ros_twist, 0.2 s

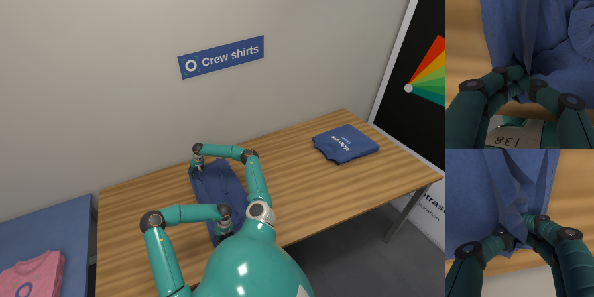R 658 -386 53, 28 5 -96, 49 85 19, 0, tips 0 -8 146, 12 7 147, -12 6 148. L 235 -126 55, 6 9 -99, -54 -83 -11, 0, tips 0 8 145, 12 -4 146, -12 -4 147. Base. Camera -217 260 1185, 51 -54 -67, -79 -61 -11

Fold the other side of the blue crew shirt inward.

right_twist: {linear: {x: -0.020, y: -0.025, z: -0.047}, angular: {x: 0.10, y: -0.03, z: -0.02}}
right_gripper: {position: 0.000}
right_thumb: {thumb_x: 0.000, thumb_y: 0.000, thumb_z: 0.000}
right_index: {index_x: 0.000, index_y: 0.000, index_z: 0.000}
right_middle: {middle_x: 0.000, middle_y: 0.000, middle_z: 0.000}
left_twist: {linear: {x: -0.015, y: -0.029, z: -0.051}, angular: {x: 0.02, y: -0.03, z: 0.00}}
left_gripper: {position: 0.000}
left_thumb: {thumb_x: 0.000, thumb_y: 0.000, thumb_z: 0.000}
left_index: {index_x: 0.000, index_y: 0.000, index_z: 0.000}
left_middle: {middle_x: 0.000, middle_y: 0.000, middle_z: 0.000}
cmd_vel: {linear: {x: 0.000, y: 0.000}, angular: {z: 0.00}}
